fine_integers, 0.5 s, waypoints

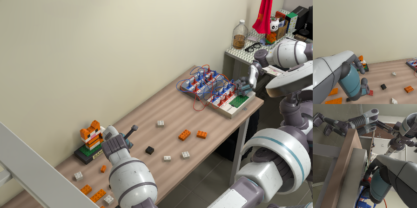R 599 -406 50, 55 70 -45, -77 64 5, 0, tips 20 45 133, 28 69 137, 9 55 79. L 637 400 277, 0 -58 -82, -100 0 0, 6, tips 24 -40 133, 26 -77 135, 9 -55 93. Camera -244 1157 1560, 50 -54 -68, -74 -67 -1
59860,-40624,5021,-8553,19091,5957,0,2001,4534,13285,2769,6890,13740,901,5544,7884,63672,40005,27678,18634,-18754,5991,552,2375,-3989,13287,2632,-7703,13507,886,-5458,9276

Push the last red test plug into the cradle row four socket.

59868,-40621,5343,-8549,19095,5949,160,2426,4013,13325,2700,7674,13540,902,5438,8855,63823,39910,27666,18640,-18753,5970,607,2384,-3912,13295,2610,-7679,13494,885,-5463,9291
